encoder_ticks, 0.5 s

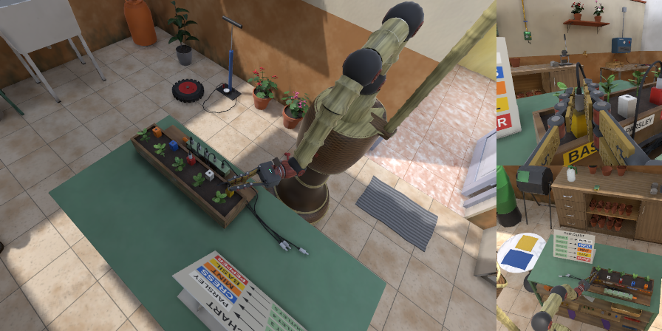R joints -5 4 93 63 -154 75 -9, 699 -61 153, 94 -35 4, -35 -94 1, 13. Torso joints 314. Base. Camera 985 222 920, -43 -34 -84, -73 68 9
1993,2096,3109,2764,298,2901,1944,13,314,0,0,2048

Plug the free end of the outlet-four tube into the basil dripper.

1993,2097,3104,2774,297,2886,1945,0,314,0,0,2048
